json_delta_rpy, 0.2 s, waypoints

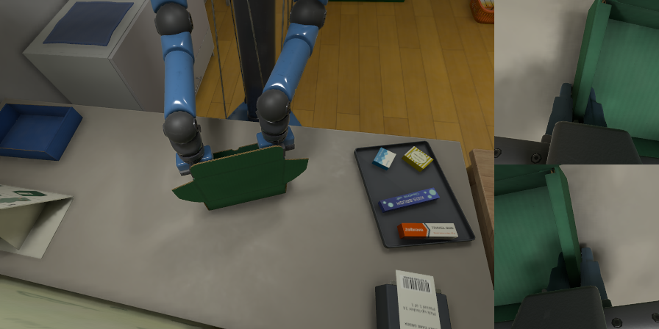R 598 -88 31, 13 4 -99, 32 -95 1, 13. L 524 124 31, 13 5 -99, 32 -95 0, 14. Base. Camera 911 143 719, -47 -14 -87, -11 99 -9

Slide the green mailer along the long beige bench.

{"right": {"position": {"x": -0.8, "y": 0.6, "z": -4.2}, "rotation": {"roll": 0.1, "pitch": 0.2, "yaw": 0.2}, "grip": 0.10}, "left": {"position": {"x": 1.2, "y": -0.1, "z": -3.3}, "grip": 0.10}, "base": {"forward": -0.2, "left": -0.1, "turn_left": 0.0}}
